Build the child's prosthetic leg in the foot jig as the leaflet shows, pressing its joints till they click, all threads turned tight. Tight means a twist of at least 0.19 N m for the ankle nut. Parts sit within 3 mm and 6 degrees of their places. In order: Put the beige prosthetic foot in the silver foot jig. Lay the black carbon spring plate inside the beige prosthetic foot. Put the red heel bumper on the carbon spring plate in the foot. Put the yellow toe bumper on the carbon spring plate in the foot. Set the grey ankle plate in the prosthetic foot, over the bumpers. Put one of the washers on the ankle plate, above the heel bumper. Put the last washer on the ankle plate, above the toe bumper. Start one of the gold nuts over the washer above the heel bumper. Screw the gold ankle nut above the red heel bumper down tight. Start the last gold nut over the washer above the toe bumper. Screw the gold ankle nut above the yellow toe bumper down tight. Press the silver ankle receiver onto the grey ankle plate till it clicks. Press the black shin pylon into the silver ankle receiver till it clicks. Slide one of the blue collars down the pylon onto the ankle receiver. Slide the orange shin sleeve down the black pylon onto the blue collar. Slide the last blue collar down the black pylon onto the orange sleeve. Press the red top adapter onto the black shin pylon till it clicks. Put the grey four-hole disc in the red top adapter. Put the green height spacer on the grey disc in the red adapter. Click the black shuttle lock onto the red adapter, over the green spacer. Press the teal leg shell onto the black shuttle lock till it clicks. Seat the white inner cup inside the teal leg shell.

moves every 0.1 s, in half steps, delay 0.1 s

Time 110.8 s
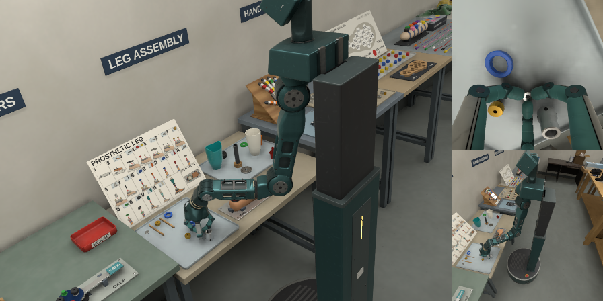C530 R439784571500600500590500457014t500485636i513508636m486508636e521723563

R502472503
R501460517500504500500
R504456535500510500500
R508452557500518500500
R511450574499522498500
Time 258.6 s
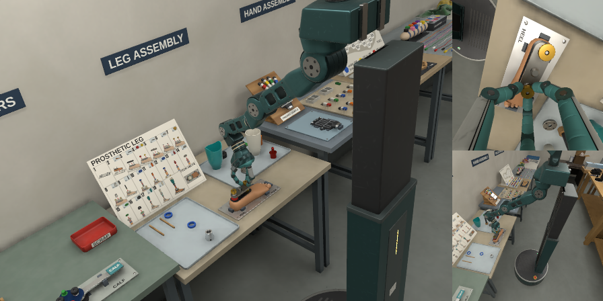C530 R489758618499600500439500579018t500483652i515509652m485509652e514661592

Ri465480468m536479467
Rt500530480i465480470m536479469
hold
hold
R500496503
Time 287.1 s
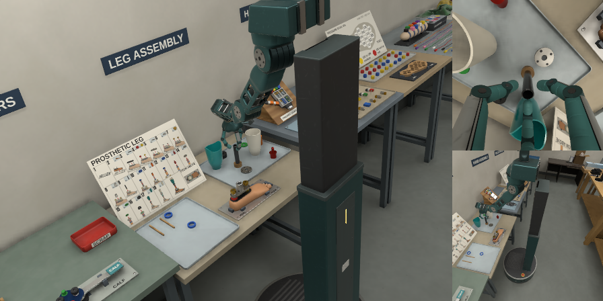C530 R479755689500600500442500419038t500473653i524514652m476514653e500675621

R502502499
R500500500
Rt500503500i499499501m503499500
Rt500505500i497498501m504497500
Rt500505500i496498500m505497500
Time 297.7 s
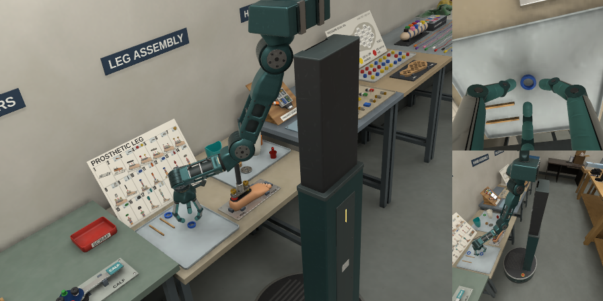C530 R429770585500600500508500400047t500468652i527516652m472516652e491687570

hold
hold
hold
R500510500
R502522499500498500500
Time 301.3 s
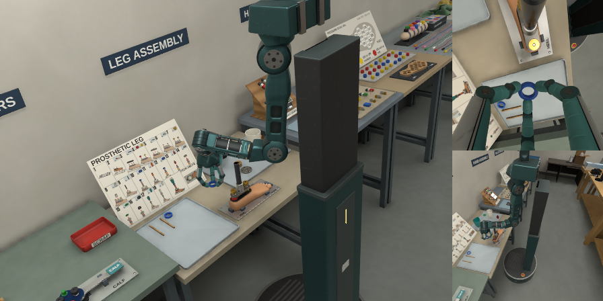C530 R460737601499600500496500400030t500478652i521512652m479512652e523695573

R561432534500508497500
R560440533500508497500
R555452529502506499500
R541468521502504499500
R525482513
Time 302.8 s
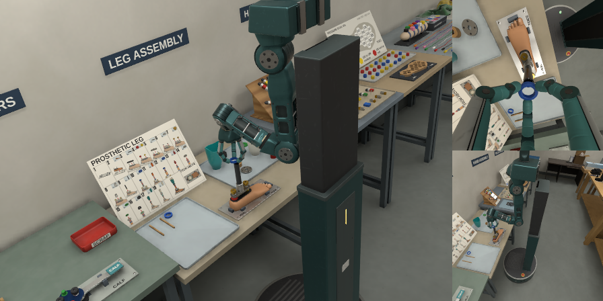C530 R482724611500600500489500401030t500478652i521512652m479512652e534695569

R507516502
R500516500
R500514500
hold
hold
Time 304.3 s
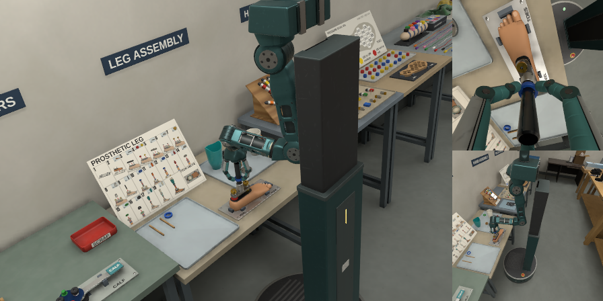C530 R483749612500600500489500401030t500478652i521512652m479512652e541694566

R502520499t500506497i493496497m508495497
R500510500t500502499i497498499m503498499
Rt500499500i501500500m499500500
Rt500499500i501501500m499501500
Rt500498500i502501500m499501500
Rt500498500i502501500m498501500
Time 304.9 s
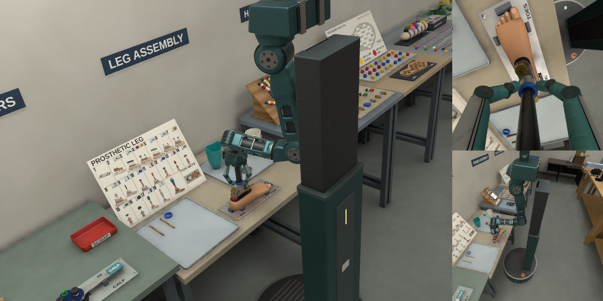C530 R483751612500600500489500401035t500476652i522513652m477513653e541694566

Rt500493500i505503500m495503500
Ri504502500
R500500500m498501500
hold
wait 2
R500482500
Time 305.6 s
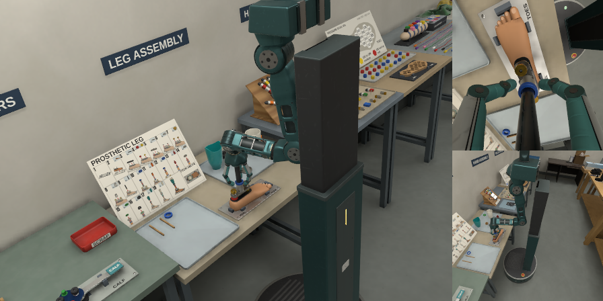C530 R483751612500600500489500401045t500469652i527515652m473515652e541694566

R500458500
R500428500
R500406500
R500402500
R501410504t500499500i501501500m499501500
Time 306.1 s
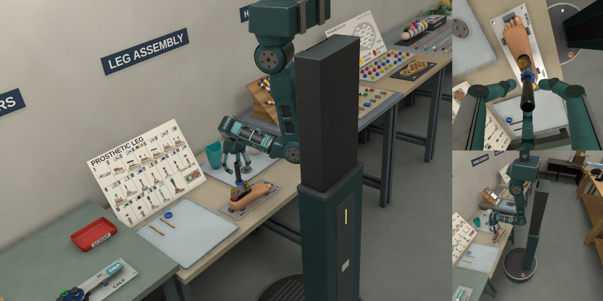C530 R483731612499600500489500401045t500469652i527515652m474515652e538694567

R506434518
R513458538
R521476564500502500500
R529484588500504500500
R532486601500504500500
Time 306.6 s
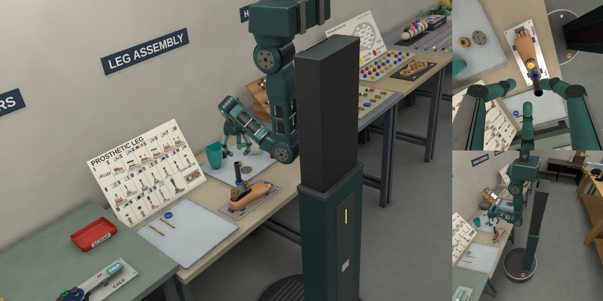C530 R487720625499600500488500401047t500468653i528516652m472516653e529695571

R533486603500504500500
R533484603502504499500
R533482603502504499500
R534480602502504499500
R533478600502504499500
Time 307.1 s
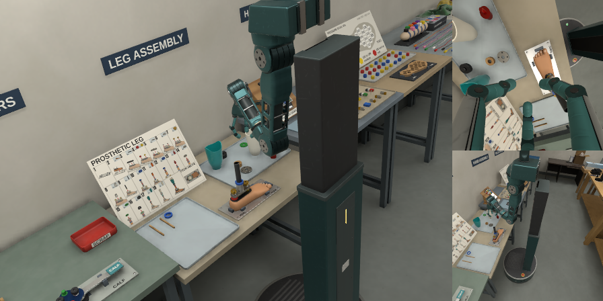C530 R497715653499600499484499401047t500468653i528516652m472516653e519694587

R533478600502504499500
R533476600502506499500
R532476599
R532476599503504500500
R532476599503504500500
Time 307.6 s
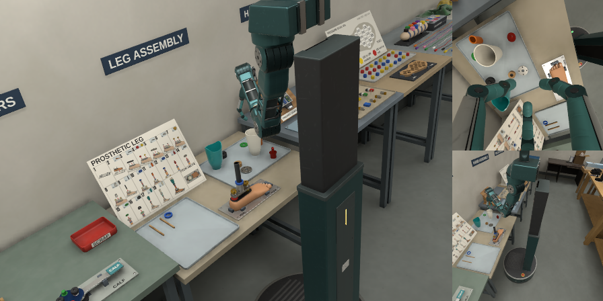C530 R506709681500600499480499402047t500468653i528516652m472516653e517686610

R533474600502504499500
R533474600500504500500
R532476599501504502500
R532476599503504500500
R532476599502504499500
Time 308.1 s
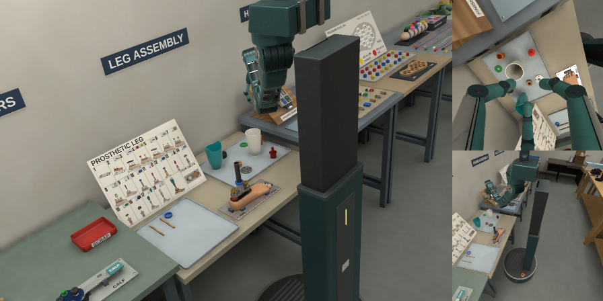C530 R515702709500600499476499403047t500468653i528516652m472516653e519671632

R530476593502504499500
R527480582503504500500
R519486561
R511490537503502500500
R502496516
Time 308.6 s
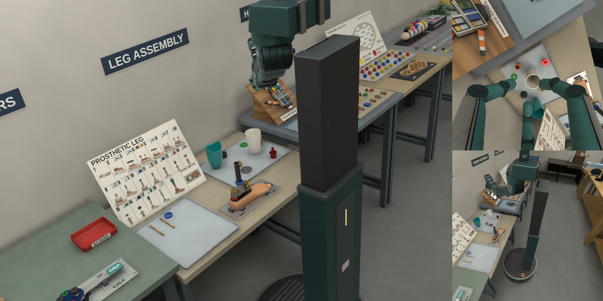C530 R522697728499600499473499404047t500468653i528516652m472516653e522652647

hold
R499500498502500499500
hold
B501500500
B510500500
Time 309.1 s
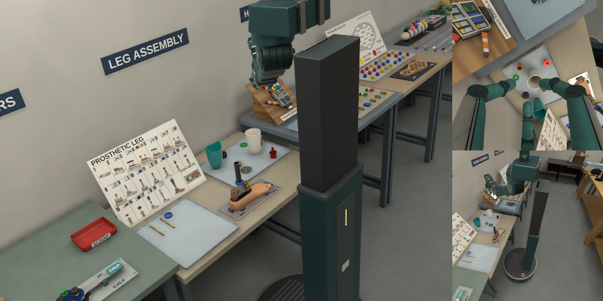C530 R522697728500600500473500404047t500468653i528516652m472516653e522652647

B524500499
B535500499
B535500499
B524500499
hold
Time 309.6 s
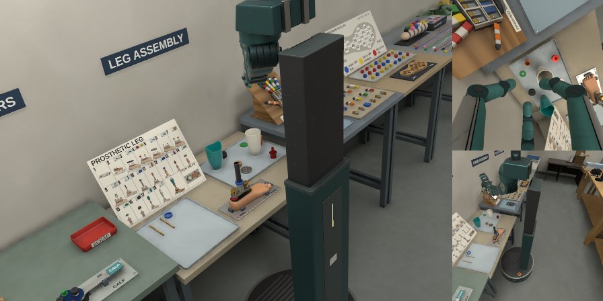C530 R510699740501600499473499404047t500468653i528516652m472516653e511652657

hold
hold
hold
hold
hold
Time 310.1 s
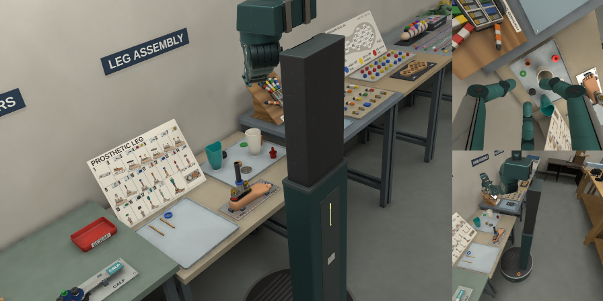C530 R513697738500600500473500404047t500468653i528516652m472516653e511652657

hold
hold
hold
hold
R500502500
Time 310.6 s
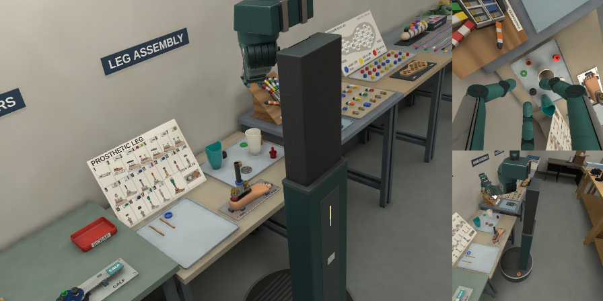C530 R512697738500600500473500404047t500468653i528516652m472516653e511652657

R495510504e500508500
R495520504e500518500
R500526500e500526500
R503532498e500534500
R503540498e500540500
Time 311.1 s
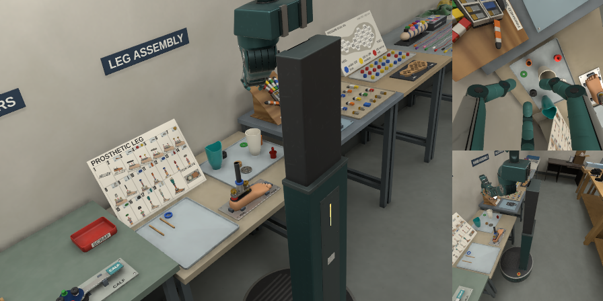C530 R512703739500600500473500404047t500468653i528516652m472516653e511658657

R500550500e499544498
R498550501e499544498
R497546500e499542498
R500538500e500538500
R500538500e500538500
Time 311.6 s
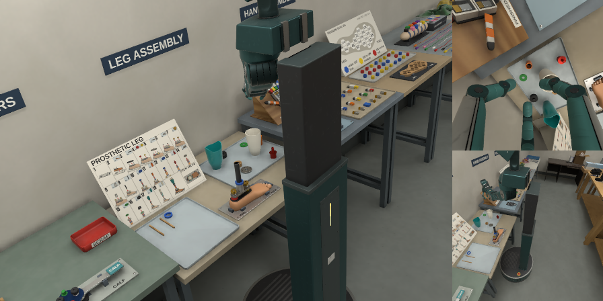C530 R511716739500600500473500404047t500468653i528516652m472516653e511669657

R502536499e500540500
R499538498e500542500
R500542500e500542500
R500542500e500540500
R500538500e500538500
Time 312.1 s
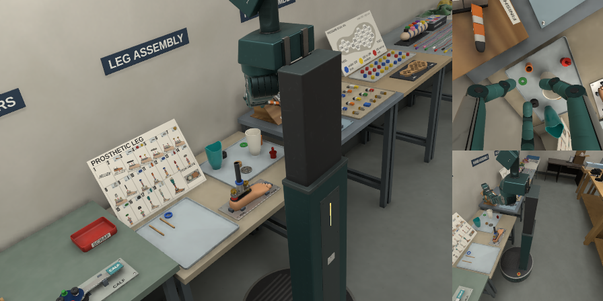C530 R512727739500600500473500404047t500468653i528516652m472516653e511681657

R500536500e500538500
R500538500e500540500
R500540500e500542500
R500542500e500542500
R500540500e500540500
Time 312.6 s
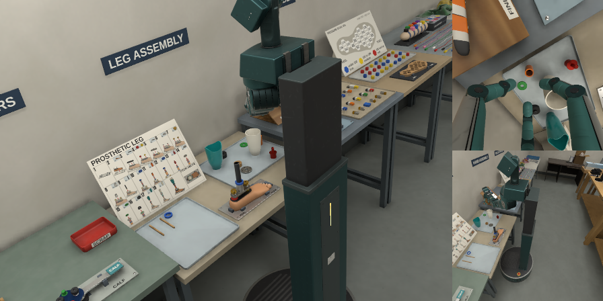C530 R512738739500600500473500404047t500468653i528516652m472516653e511692657

R500538500e500540500
R499540498e500542500
R499540498e500542500
R500540500e500540500
R500540500e500540500
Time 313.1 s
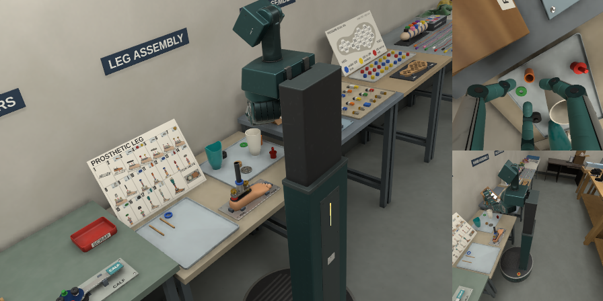C530 R512749739500600500473500404047t500468653i528516652m472516653e511703657

R500540500e500540500
R500534500e500538500
R500524500e500534503
R500512500e500520503
hold
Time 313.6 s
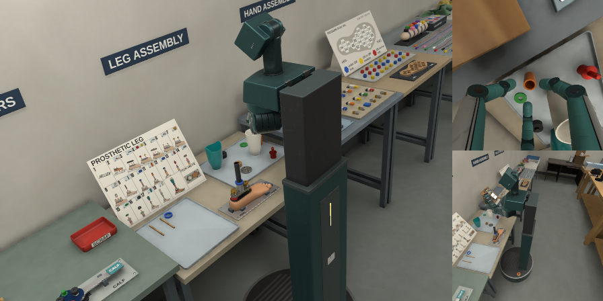C530 R512757739500600500473500404047t500468653i528516652m472516653e511712657

hold
hold
hold
R497512500
R494522499
R493524500500498500500
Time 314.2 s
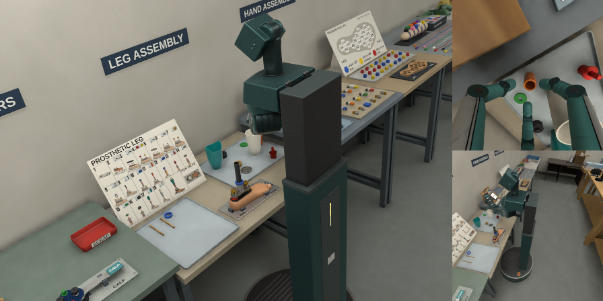C530 R511759739500600500473500404047t500468653i528516652m472516653e511713657

R496520501
R498512501
hold
hold
hold
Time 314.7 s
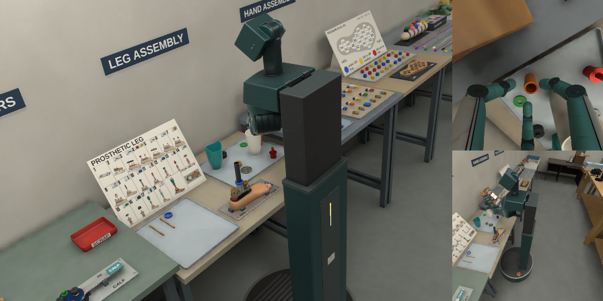C530 R510762739500600500474500404047t500468653i528516652m472516653e511713657

hold
R495510494
R493522488
R493532488
R494538492
R496534495
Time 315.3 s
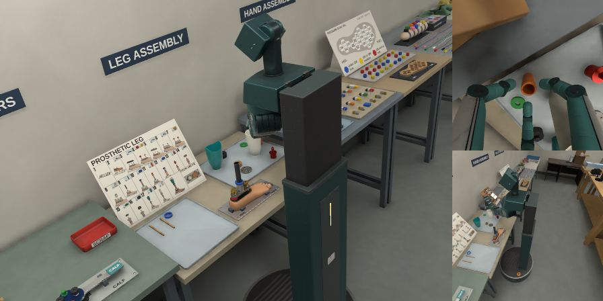C530 R509767737500600500474500404047t500468653i528516652m472516653e510717654

R499524498
R500514500
hold
hold
Rt500503500i498499500m503499500
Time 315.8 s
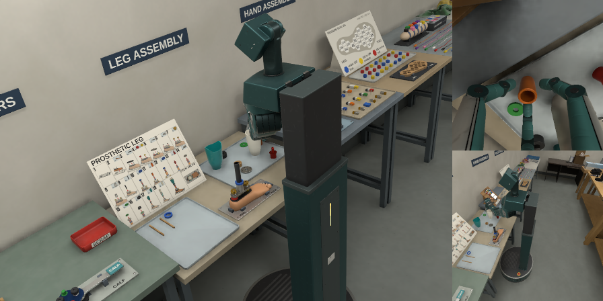C530 R509772737500600500474500404047t500468653i528516652m472516653e510717654

Rt500509500i493496500m507496500
Rt500512500i490494500m511494500
Rt500512500i489494500m511494500
Rt500503499i497498499m503499499
Rt500504498i495497497m505497497
Rt500508496i489494494m511494494
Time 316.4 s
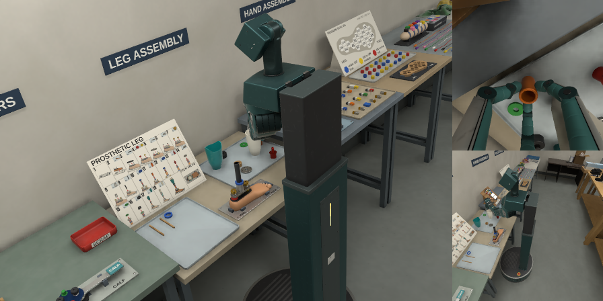C530 R509772737500600500474500404028t500479653i520512653m480511653e510717654

Rt500511495i486492493m514492493
hold
hold
R499482498t500509496
R493462500
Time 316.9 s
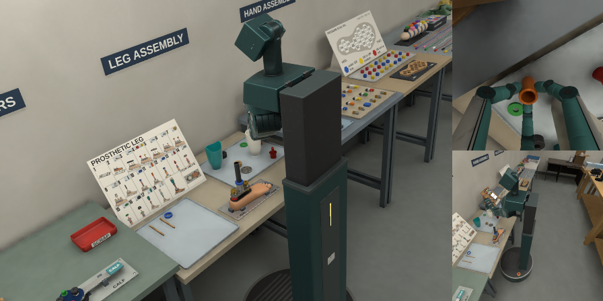C530 R509771736500600500474500404026t500480652i519511652m481511652e510717654

R473446501500498500500
R453434501500496500500
R437426500500494500500
R430424501500494500500
R427426493500494500500
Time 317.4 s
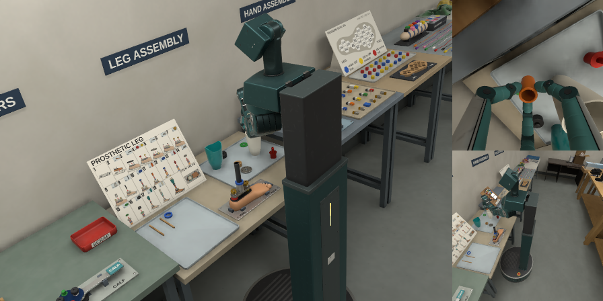C530 R498755737500600500477500403026t500480652i519511652m481511652e503712656

R428426485500494500500
R429428476499494498500
R429432466499494498500
R430438455498494501500
R436444446498494501500
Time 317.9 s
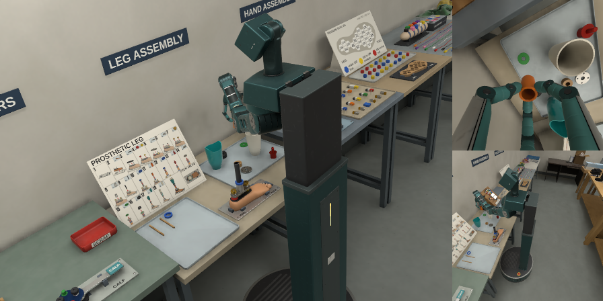C530 R478735730501600500482501402026t500480652i519511652m481511652e492707656

R441452432500494500500
R446464423500494500500
R455480418497494500500
R466490423497494500500
R478496444
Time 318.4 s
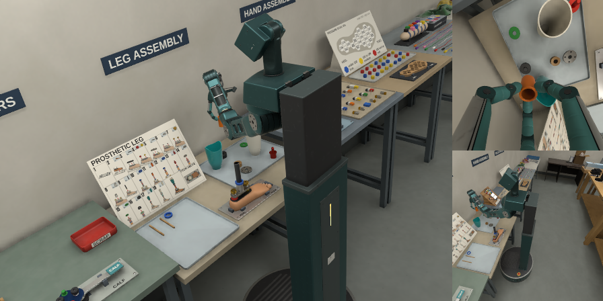C530 R463725710500600501488501401026t500480652i519511652m481511652e482713648

R487498467
R495500484
hold
R500502500500498500500
hold
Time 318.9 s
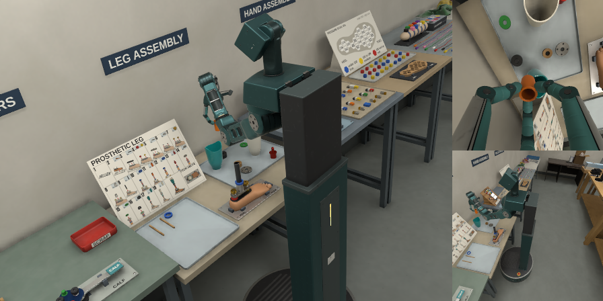C530 R461724704500600500489500401026t500480652i519511652m481511652e481715646

hold
hold
B495500500
B485500500
B474500500
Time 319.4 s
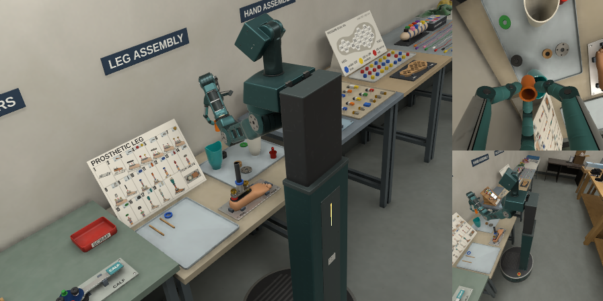C530 R462725703500600500490500401026t500480652i519511652m481511652e483715644

B464500500
B456500500
R503496498 B448500500
B442500501
B438500501
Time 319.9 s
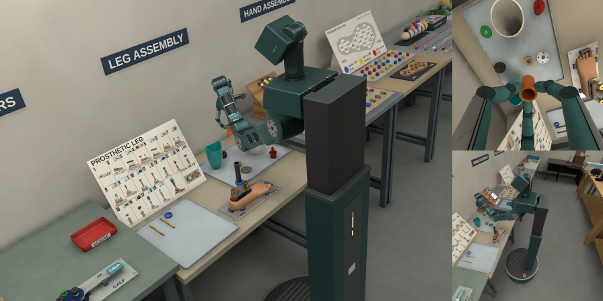C530 R481725684500600500490500401026t500480652i519511652m481511652e501715627

B435500500
B433500500
B434500500
B437500500
B440500500
